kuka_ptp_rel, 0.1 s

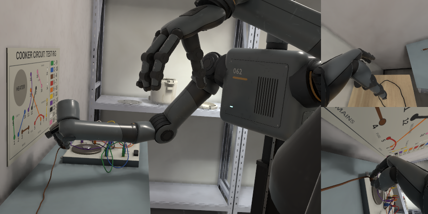R joints 22 24 4 73 -31 -101 56, 505 -550 83, -40 -25 -88, 24 -96 16, 0, tips 13 38 123, 24 55 125, 6 45 63, -14 43 56. L joints 64 71 -31 124 71 -97 60, 547 184 417, 0 0 -100, -100 0 0, 96, tips 17 13 122, 29 -106 123, 6 -107 125, -18 -107 121. Torso joints 733. Base. Camera 878 639 468, -55 -82 -17, -84 54 8

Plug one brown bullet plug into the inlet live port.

R: PTP_REL {A1 -3.08, A2 -0.80, A3 3.41, A4 6.86, A5 3.66, A6 1.94, A7 -2.67}
R: GRIP(0.5)
